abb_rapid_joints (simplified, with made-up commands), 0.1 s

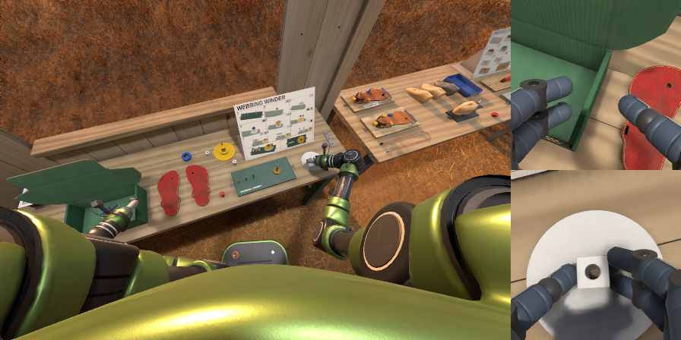R joints 31 6 88 -128 94 -136, 569 -356 828, 58 5 -81, 9 -100 0, 21, tips 0 -21 146, 12 17 147, -12 17 147. L joints 76 -20 135 64 -104 50, 321 479 993, 65 40 -64, 53 -85 0, 35, tips 0 27 145, 12 -26 146, -12 -26 147. Torso joints 649. Base. Head -4 62. Camera 96 -4 1636, 47 -3 -88, -7 -100 0
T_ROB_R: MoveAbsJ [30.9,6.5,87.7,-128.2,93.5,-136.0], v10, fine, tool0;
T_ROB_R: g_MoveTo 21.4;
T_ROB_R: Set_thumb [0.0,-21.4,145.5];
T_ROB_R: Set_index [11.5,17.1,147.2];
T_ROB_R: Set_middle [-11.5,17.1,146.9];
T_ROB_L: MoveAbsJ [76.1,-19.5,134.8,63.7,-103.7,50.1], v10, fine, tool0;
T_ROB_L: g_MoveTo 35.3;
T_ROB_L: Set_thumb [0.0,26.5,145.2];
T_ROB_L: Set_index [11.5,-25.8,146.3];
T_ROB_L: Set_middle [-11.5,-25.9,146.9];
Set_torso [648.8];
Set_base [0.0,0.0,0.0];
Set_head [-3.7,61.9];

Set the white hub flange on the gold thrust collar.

T_ROB_R: MoveAbsJ [30.8,6.4,89.9,-128.0,94.8,-134.2], v100, fine, tool0;
T_ROB_R: g_MoveTo 17.8;
T_ROB_R: Set_thumb [0.0,-17.0,144.0];
T_ROB_R: Set_index [11.5,12.9,145.5];
T_ROB_R: Set_middle [-11.5,13.6,145.4];
T_ROB_L: Set_thumb [0.0,26.6,145.2];
T_ROB_L: Set_index [11.5,-26.5,146.2];
T_ROB_L: Set_middle [-11.5,-26.2,146.7];
Set_base [0.1,0.1,0.0];
